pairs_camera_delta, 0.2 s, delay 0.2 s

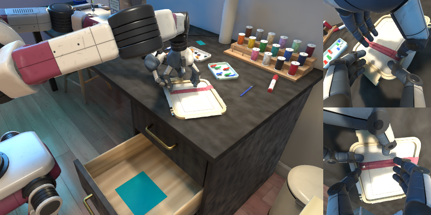R 79 -96 916, 12 78 62, 98 -21 7, 76, tips 0 -48 145, 23 46 147, 0 46 146, -23 46 146. L 55 -116 961, 74 67 3, -63 72 -29, 51, tips 0 34 144, 23 -35 146, 0 -35 146, -23 -37 146. Camera 889, 0 -79 -61

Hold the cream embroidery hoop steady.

R: position x=+4 y=+0 z=+2 rotation rx=+0.0 ry=+0.0 rz=+0.1 grip=+1 thumb thumb_x=+0 thumb_y=+1 thumb_z=+0 index index_x=+0 index_y=+0 index_z=+0 middle middle_x=+0 middle_y=+1 middle_z=+0 ring ring_x=+0 ring_y=+1 ring_z=+0 | L: position x=+2 y=+11 z=+9 rotation rx=+0.0 ry=-0.4 rz=+0.9 grip=+4 thumb thumb_x=+0 thumb_y=+4 thumb_z=+1 index index_x=+0 index_y=+0 index_z=+0 middle middle_x=+0 middle_y=+0 middle_z=+0 ring ring_x=+0 ring_y=+7 ring_z=+1
